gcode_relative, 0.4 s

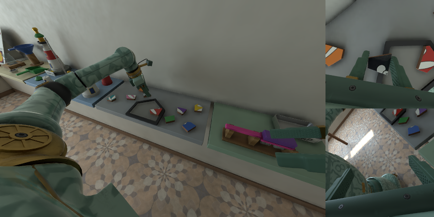R 434 -54 229, -19 80 -57, 92 -6 -40, 110. L 564 455 58, 31 -21 -93, -59 -81 -1, 42. Camera 196 52 436, 57 46 -68, 62 -78 0

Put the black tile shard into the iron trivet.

T2 G91 G1 X-4.5 Y-45.1 Z-11.3 A0.0 B0.5 C-6.0 S36.9
